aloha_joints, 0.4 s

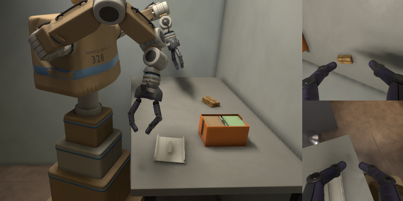R joints 126 7 -138 100 -76 22 -15, 406 -320 122, 1 -52 -86, -100 -2 0, 25, tips 0 -21 146, 0 20 146. L joints 126 66 -102 138 -75 2 106, 375 309 174, 42 -17 -89, -46 81 -37, 66, tips 0 42 146, 0 -41 147. Torso joints 440. Base. Camera 668 -1026 533, -29 88 -38, 94 33 3
[2.195, 1.160, -1.775, 2.405, -1.317, 0.039, 1.847, 0.52, 0.000, 0.042, 0.146, 0.000, -0.041, 0.147, 2.197, 0.115, -2.410, 1.740, -1.326, 0.378, -0.270, 0.19, 0.000, -0.021, 0.146, 0.000, 0.020, 0.146, 0.440, 0.000, 0.000, 0.000]

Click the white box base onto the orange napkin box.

[2.196, 1.156, -1.775, 2.407, -1.319, 0.039, 1.853, 0.52, 0.000, 0.041, 0.146, 0.000, -0.041, 0.147, 2.199, 0.119, -2.409, 1.745, -1.325, 0.375, -0.268, 0.20, 0.000, -0.021, 0.146, 0.000, 0.020, 0.147, 0.440, 0.013, 0.008, 0.169]
